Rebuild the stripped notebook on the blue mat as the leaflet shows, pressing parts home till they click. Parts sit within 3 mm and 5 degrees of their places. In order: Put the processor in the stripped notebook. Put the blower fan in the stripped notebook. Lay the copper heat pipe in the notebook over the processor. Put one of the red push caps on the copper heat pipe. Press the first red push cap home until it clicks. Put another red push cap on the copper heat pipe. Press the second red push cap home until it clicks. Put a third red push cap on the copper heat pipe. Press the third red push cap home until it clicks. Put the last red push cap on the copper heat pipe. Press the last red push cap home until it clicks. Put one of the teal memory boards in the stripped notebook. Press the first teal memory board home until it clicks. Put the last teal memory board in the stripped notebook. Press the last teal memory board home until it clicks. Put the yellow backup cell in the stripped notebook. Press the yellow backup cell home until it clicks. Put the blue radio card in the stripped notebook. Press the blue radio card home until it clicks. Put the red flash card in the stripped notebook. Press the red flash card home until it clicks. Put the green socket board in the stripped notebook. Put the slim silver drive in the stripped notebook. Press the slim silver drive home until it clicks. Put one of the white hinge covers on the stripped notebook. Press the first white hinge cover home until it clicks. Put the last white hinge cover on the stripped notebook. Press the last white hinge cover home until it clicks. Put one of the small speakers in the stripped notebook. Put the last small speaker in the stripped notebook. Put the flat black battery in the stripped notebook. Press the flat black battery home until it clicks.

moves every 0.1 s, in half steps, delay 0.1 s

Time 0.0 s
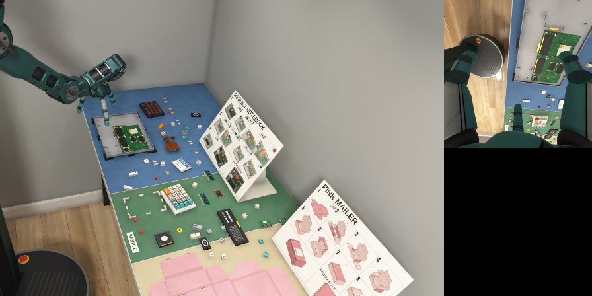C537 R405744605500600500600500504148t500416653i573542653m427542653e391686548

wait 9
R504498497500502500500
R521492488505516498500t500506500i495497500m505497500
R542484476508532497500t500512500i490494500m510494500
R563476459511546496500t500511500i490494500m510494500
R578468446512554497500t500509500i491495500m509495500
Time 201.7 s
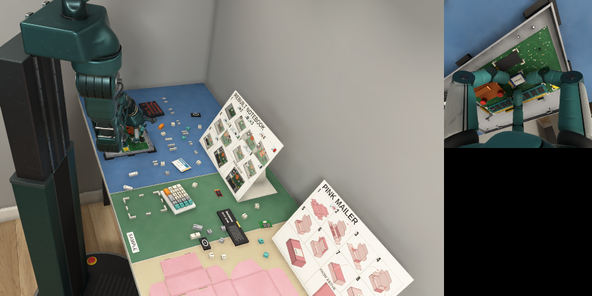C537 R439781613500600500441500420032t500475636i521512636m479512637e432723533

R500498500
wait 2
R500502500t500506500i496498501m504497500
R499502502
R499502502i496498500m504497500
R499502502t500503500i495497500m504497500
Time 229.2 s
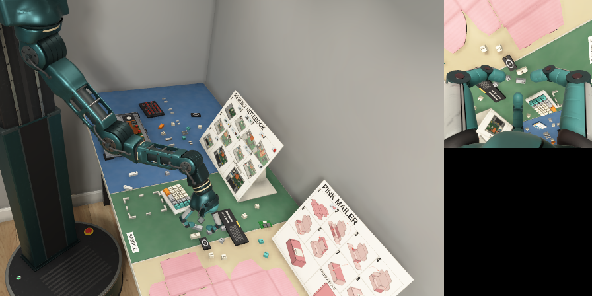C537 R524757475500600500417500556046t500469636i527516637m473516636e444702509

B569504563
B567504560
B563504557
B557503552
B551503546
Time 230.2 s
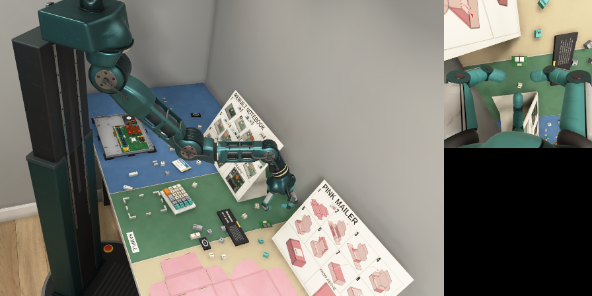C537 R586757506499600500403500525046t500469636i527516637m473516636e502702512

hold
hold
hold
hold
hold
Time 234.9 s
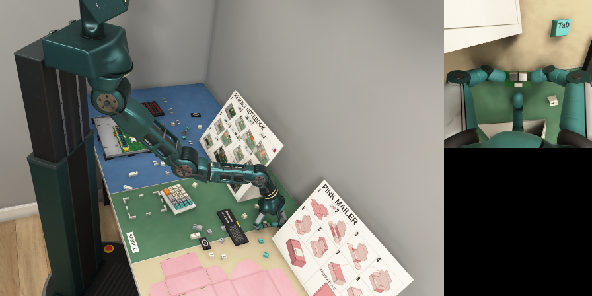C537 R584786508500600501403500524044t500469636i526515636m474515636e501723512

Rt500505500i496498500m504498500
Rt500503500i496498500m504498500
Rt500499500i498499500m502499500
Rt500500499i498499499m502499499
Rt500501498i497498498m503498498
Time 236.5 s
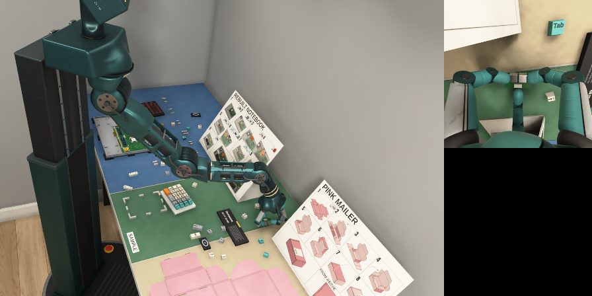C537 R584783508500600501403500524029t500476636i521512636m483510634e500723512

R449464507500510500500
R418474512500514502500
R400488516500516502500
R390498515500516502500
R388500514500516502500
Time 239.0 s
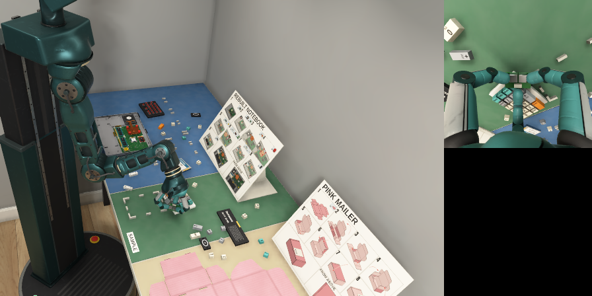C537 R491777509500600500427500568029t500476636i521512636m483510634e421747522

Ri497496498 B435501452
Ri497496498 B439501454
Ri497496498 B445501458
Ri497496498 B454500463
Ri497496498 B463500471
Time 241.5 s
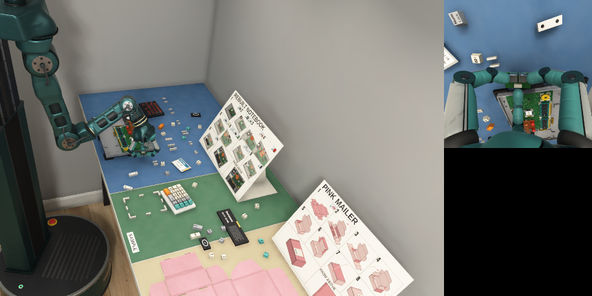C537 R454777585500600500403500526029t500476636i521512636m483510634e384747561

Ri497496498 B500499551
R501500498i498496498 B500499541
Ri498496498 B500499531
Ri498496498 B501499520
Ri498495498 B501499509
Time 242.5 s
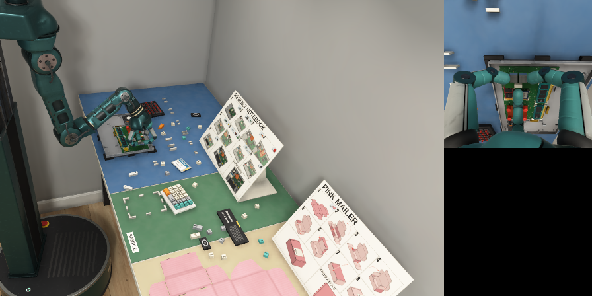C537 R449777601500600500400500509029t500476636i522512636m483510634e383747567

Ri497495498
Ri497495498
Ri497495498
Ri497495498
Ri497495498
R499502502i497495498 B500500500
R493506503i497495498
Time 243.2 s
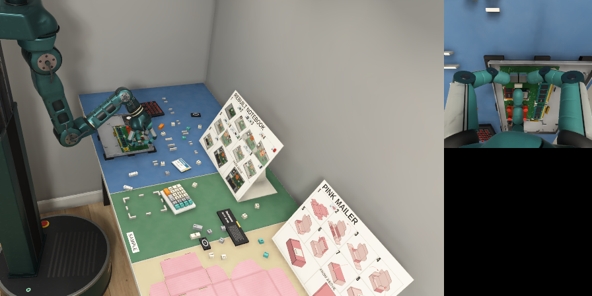C537 R449777601500600500400500509029t500476636i522512636m483510634e383747567

R491512504i497495498
R494514501500498500500i497495498
R500512500i497495498
R500510500i497495498
R500508500i497495498
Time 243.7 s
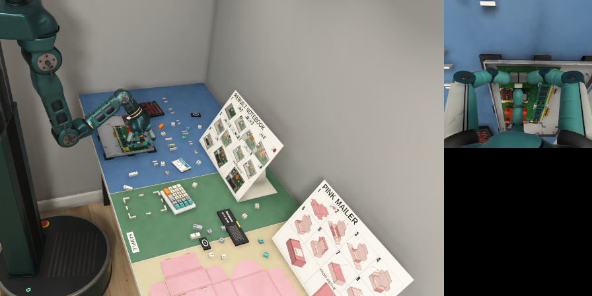C537 R448779602500600500400500508029t500476636i522512636m483510634e381748567

R500506500i497495498
Ri497495498
Ri497495498
Ri497495498
Ri497495498
Rt500503499i497495498
R500502500i497495498
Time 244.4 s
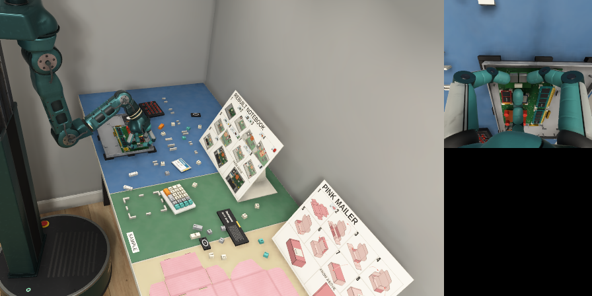C537 R448781602500600500400500508029t500476636i522512636m483510634e381748566

R501504498500502500500i497495497
R502504497500504500500i497495497
R503504499i497495497
Ri497495498
R501502503i497495498
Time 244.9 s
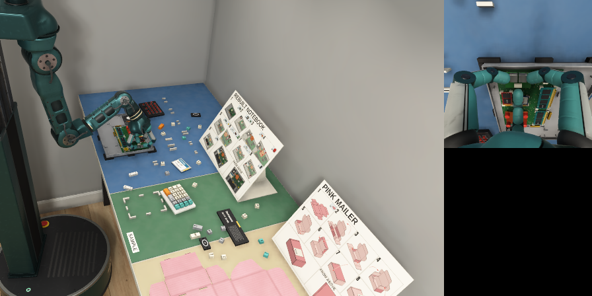C537 R448781601500600500401500510029t500476637i521512636m483510634e381748566

R499504502i497495498
R499506502i497495498
R500506500i497495497
R501504498i497495497
Ri497495497
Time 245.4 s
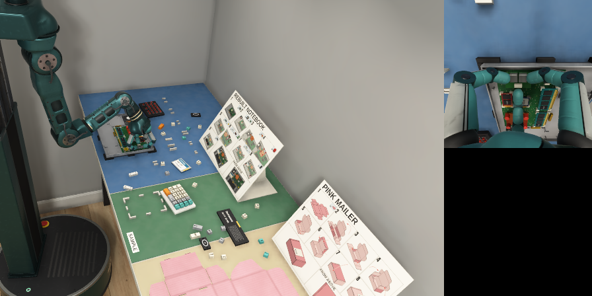C537 R448783602500600500400500510029t500476637i521512636m483510634e381748566

R500502500i497495498
Ri497495498
Ri497495498
Ri497495498
Rt500502499i498497499
Rt500501500i500499500
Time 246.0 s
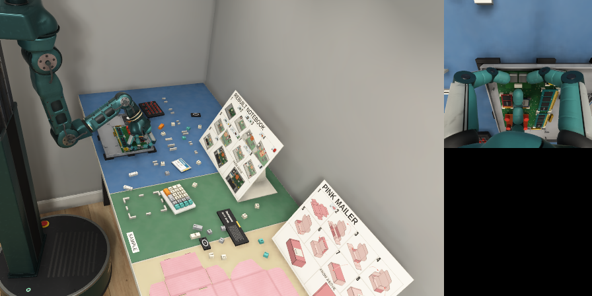C537 R448783602500600500401500510029t500476637i521512636m483510634e381748566

Rt500499500i501500500m499500500
Rt500498500i502501500m498501500
Rt500497500i502501500m497502500
Rt500497500i503502500m497502500
Rt500497500i501501500m496502501
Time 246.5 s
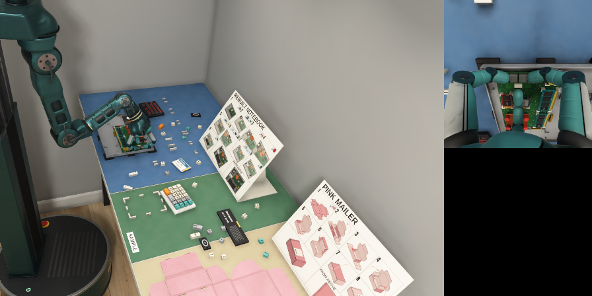C537 R448783602500600500401500510033t500474637i523513637m481511634e381748566

Rm496502502
Rt500499500
hold
R500498500m499501501
R500496500
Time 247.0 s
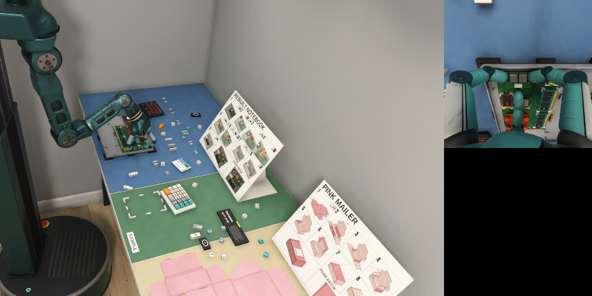C537 R448783602500600500401500510039t500471637i524514637m477513636e381748566

R500488500
R500478500
R500468500
R498464499
R500466500
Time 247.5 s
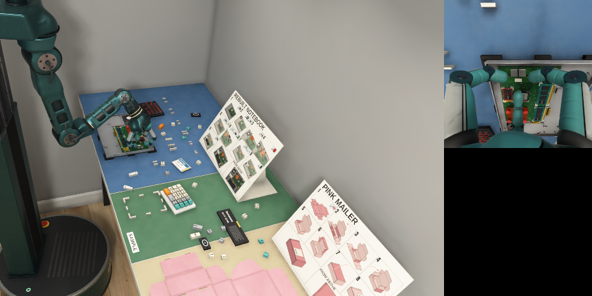C537 R448778602500600500401500510040t500471637i524514637m476514636e382748567

R500470500
R500476500
R500484500
R500490500
R500494500
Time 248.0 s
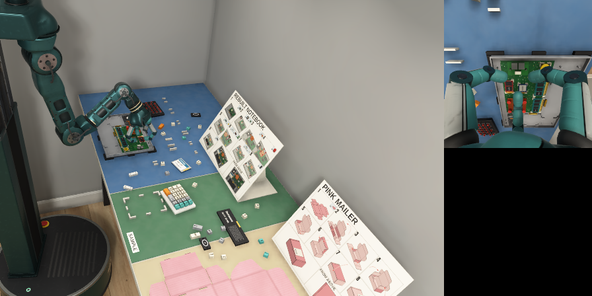C537 R448771602500600500401500510040t500471637i524514637m476514636e384747569

hold
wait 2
Rt500496504i504502504m496503504
Rt500483512i517510513m483510514
Rt500462517i535520517m465520517
Rt500455511i540523511m459523511
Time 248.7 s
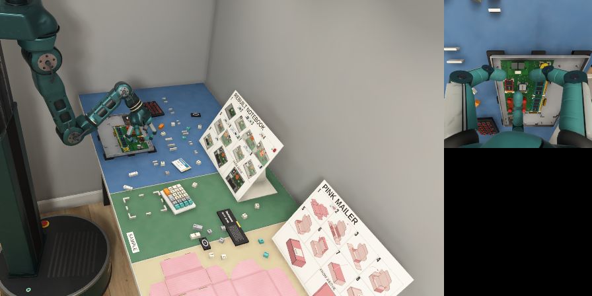C537 R448771602500600500401500510052t500466642i530517642m471517642e385747569

Rt500464503i528516503m472516503
Rt500480498i517510498m483510498
hold
hold
hold
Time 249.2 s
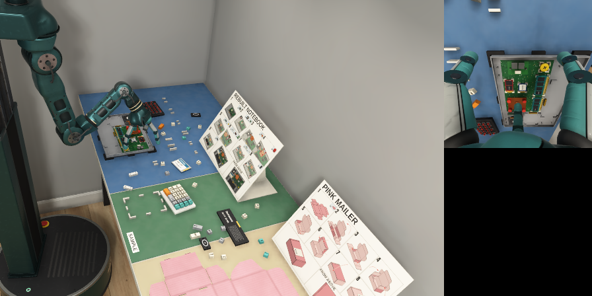C537 R448771602500600500401500510148t500416653i572541653m429541653e385747569

R513500494500502500500t500510500i496498500m504498500
R528500489500504500500t500515500i491495500m509495500
R537500486500504500500t500512500i490494500m510494500
R541500483500506500500t500507500i491495500m510494500
R548498480500506500500t500504500i491495500m510494500
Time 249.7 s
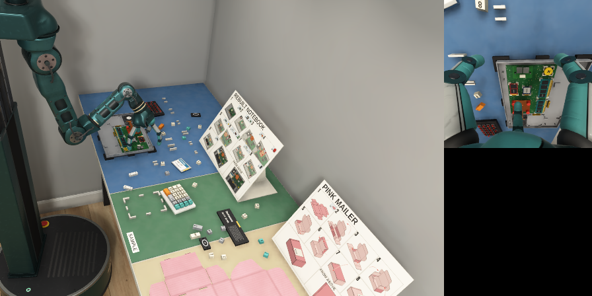C537 R452771600500600500401500512130t500429652i564537653m436537653e388746570

R553498479498508499500t500504500i491495500m510494500
R559500478498508499500t500505500i491495500m510494500
R559500478500508500500t500506500i491495500m510494500
R560500476500508500500t500507500i490494500m510494500
R560500476501508498500t500508500i490494500m509495500
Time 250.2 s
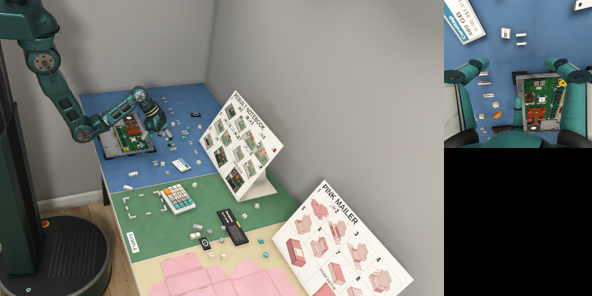C537 R467771594499600500402499519103t500437653i551530653m451528653e397744572

R559500478501508498500t500508500i492495500m504498500
R559498478499508497500t500508500i496498500m503498500
R559500478498508499500t500508500i498499500
R557500477500508500500t500502500i494497499m506497499
R556500479500508500500t500515497i478487494m522487494
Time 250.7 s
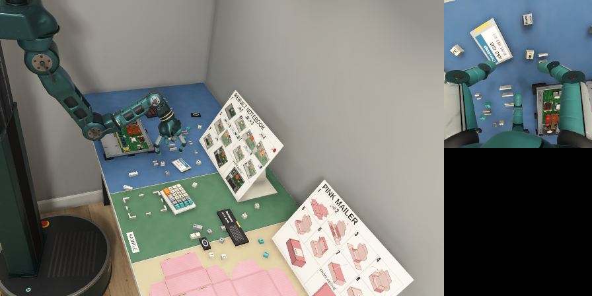C537 R482771588500600500403500526081t500449653i541524653m459524653e408739573

R553500479501508498500t500503500i500500499m499500500
R545500481501506498500i506504501
R536502485500506500500
R528502489498504499500
R522504491498504499500m499501500
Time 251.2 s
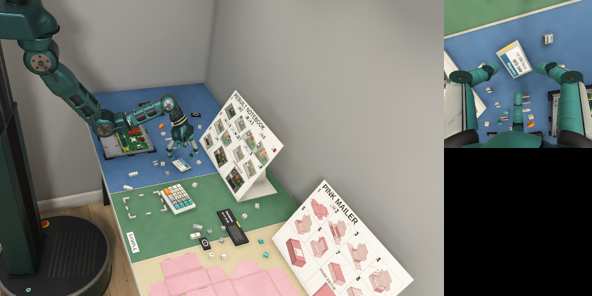C537 R495771583499600500405499532074t500454653i538522652m461522652e418734572

R515508495
R506514499
R500512500
R500510500
R500506500
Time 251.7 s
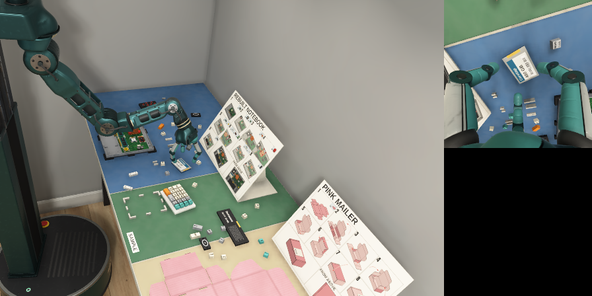C537 R499774582500600500406500534076t500454653i540523652m460523653e420733572

hold
R500502500
hold
hold
hold
R500516500
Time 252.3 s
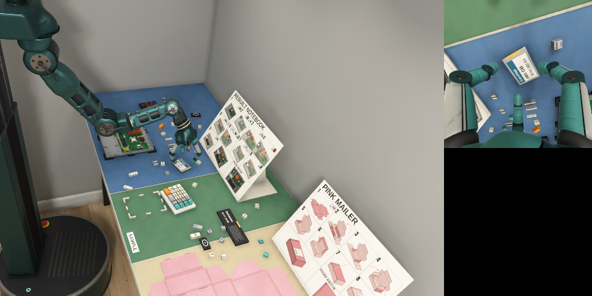C537 R499775582500600500406500534076t500454653i540523652m460523653e420733572

R500530500
R500532500
R500526500
R500516500
R500508500
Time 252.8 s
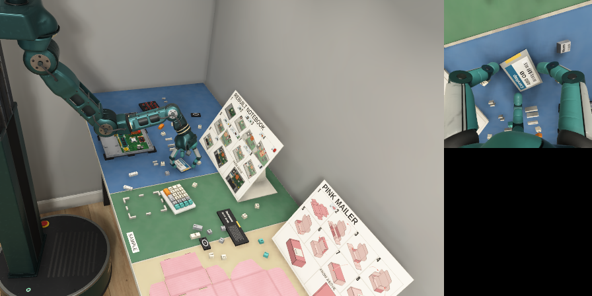C537 R499781582500600500406500534076t500454653i540523652m460523653e419733572

hold
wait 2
Rt500506500i495497500m505497500
Rt500511500i490494500m510494500
Rt500512500i490494500m510494500
Rt500511500i501500500m510494500
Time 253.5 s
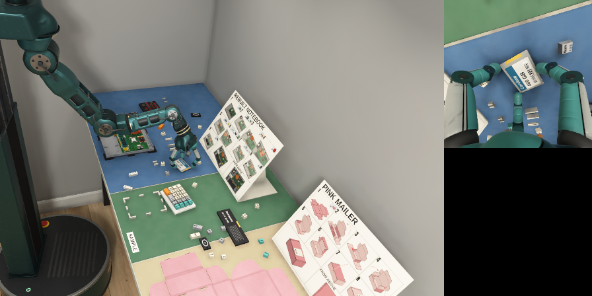C537 R499781582500600500406500534068t500458653i537521653m463521653e419734572

Rt500505498i493496498m506496498
Rt500507498i488493497m510494497
Rt500506498i486492497m509495497
Rt500507498i486492497m510494497
Ri484491496m510494496
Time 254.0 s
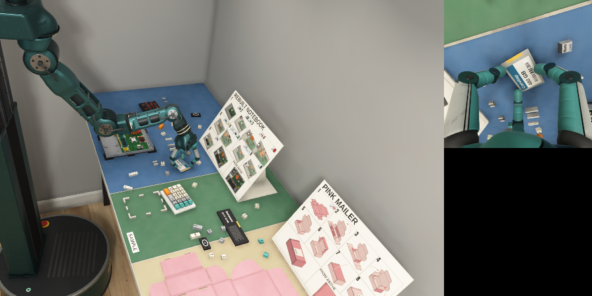C537 R499781582500600499406500534056t500467652i536521652m470517652e419733572

Rt500507498i483490496m511494496
Rt500508497i482490495m512493495
R498502499m512493496
R498496499
R498490499
R500486500
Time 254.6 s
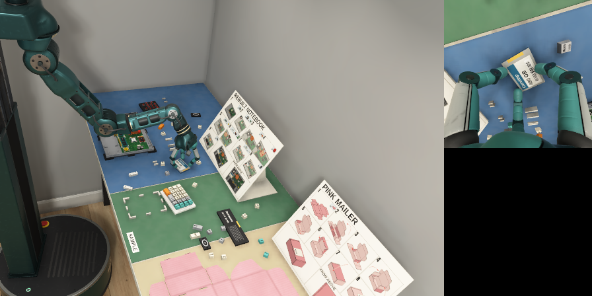C537 R499781582500600499406500534053t500471651i537521653m472516652e419733572

R500484500
R500484500
R500488500
hold
hold
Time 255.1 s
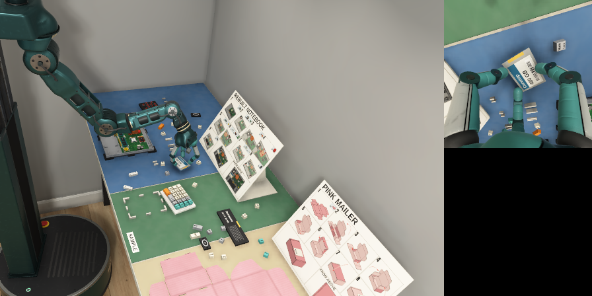C537 R499777582500600500406500534051t500471650i537522653m474515651e420733572

hold
R500496500
R500486500e500488500
R500474500e500474500
R500462500e500462500
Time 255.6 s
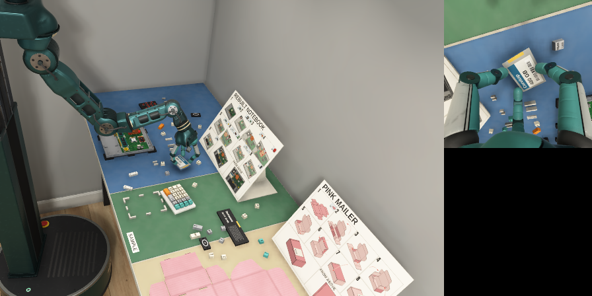C537 R499775582500600500406500534051t500471650i537522653m474515651e420732572

R500452500e500458500
R500446500e502456501
R500452500e500458500
R500458500e500460500
R500464500e498460499
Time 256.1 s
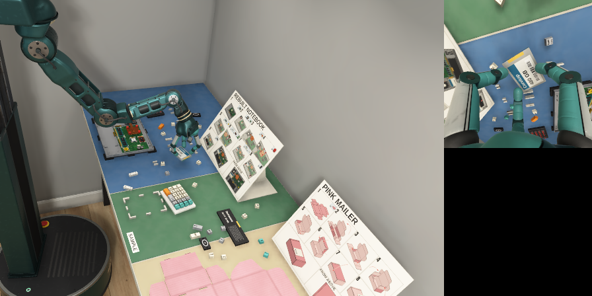C537 R499763582500600500406500534051t500471650i537522653m474515651e420722572

R500458500e500458500
R500460500e498458499
R500456500e500458500
R500458500e498460499
R500460500e500460500
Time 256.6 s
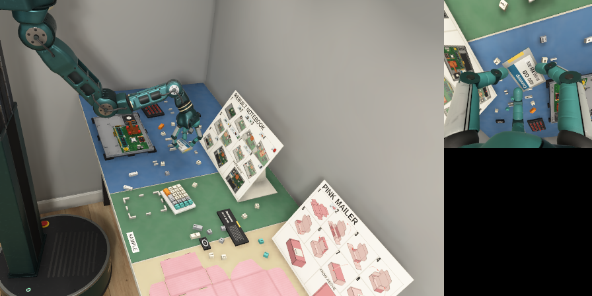C537 R499752582500600500406500534051t500471650i537522653m474515651e420711572

R500462500e498460499
R500462500e498460499
R500460500e498460499
R500466500e498460499
R500478500e497466498
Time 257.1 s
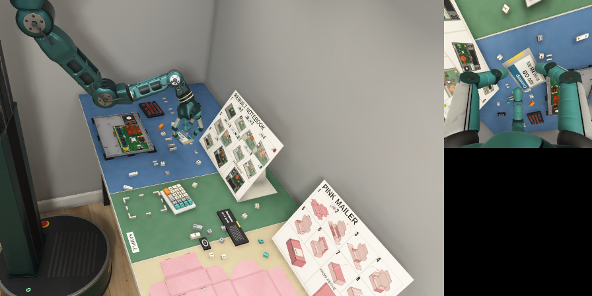C537 R499741582500600500406500534051t500471650i537522653m474515651e420700572

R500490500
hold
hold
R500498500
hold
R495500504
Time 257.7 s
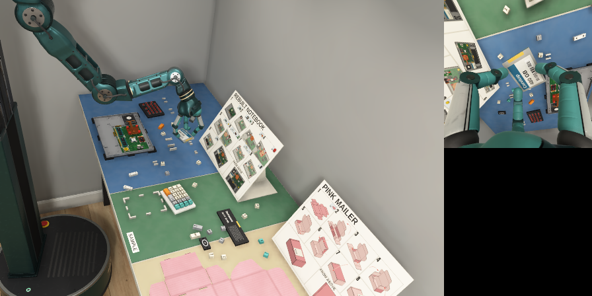C537 R499739582500600500406500534051t500471650i537522653m474515651e420696572

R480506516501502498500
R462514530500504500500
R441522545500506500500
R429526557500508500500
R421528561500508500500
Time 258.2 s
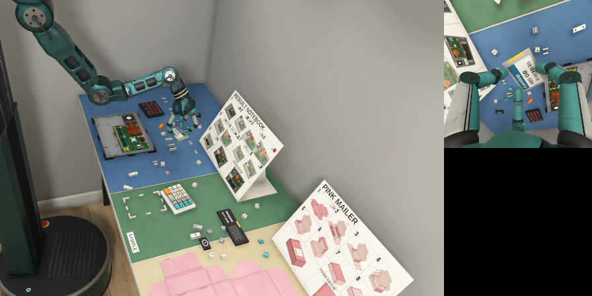C537 R492742588500600500407500536051t500472650i537522653m475515651e414699574

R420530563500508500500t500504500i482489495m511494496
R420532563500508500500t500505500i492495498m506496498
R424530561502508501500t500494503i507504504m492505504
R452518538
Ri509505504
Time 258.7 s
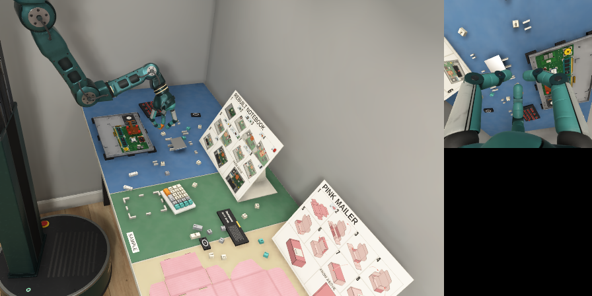C537 R471750604501600500410501543025t500477650i517510649m483510649e399705577

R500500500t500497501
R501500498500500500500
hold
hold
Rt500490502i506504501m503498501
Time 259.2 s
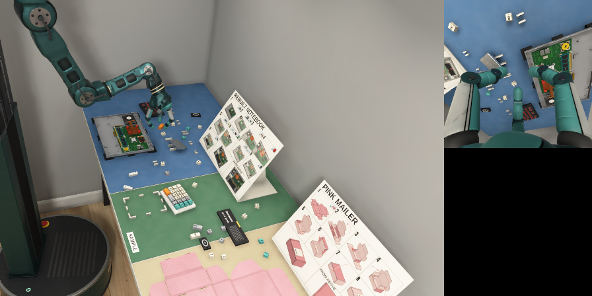C537 R469751606501600500410501544043t500470652i526515652m474515652e398705577

Rt500489502i507504502
Rt500489502i507504502
Rt500491500i507504501m503498501
Rt500492500i506503500m503498501
Rt500492500i505503500
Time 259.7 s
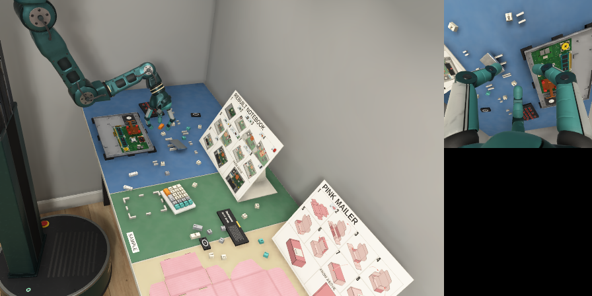C537 R468751606501600500410501544056t500457654i534520654m477513653e398705577

Rt500492500i505503500m503498501
Rt500493499i505503500m503498501
Rt500494499i505503500m504498500
Rt500494499i505503500m505497499
Rt500495499i505503499m506497498
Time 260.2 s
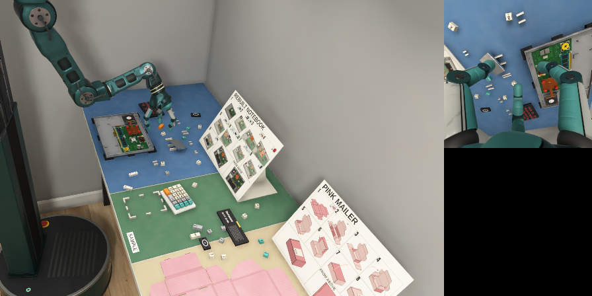C537 R468751606501600500410501544066t500445654i541524654m482511655e398705577

Ri504503499m506497498
Ri504502499m505497499 B501500500
Ri505503499m503498499 B509500500
Ri505503499 B524500500
B540500500
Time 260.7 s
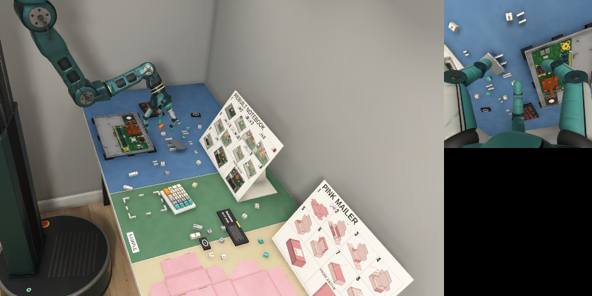C537 R469751606501600500410501544069t500440653i548528653m489506653e399705577

B550500501
B552500501
B546500501
B534500500
B518500500
